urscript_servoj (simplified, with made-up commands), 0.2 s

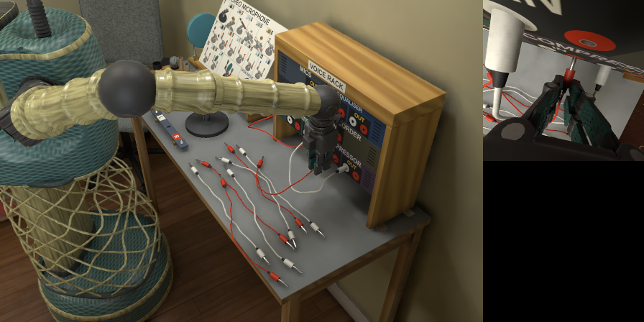R joints 125 27 42 82 -46 -62 -7, 874 -164 942, 4 15 -99, 63 -77 -9, 13. Torso joints 530. Camera 835 -1208 1827, -13 75 -65, 99 15 -3
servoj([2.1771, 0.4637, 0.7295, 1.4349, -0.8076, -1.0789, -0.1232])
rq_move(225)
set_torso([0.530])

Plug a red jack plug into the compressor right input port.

servoj([2.1719, 0.5026, 0.7515, 1.4735, -0.8367, -0.9555, -0.1043])
rq_move(255)
set_torso([0.529])
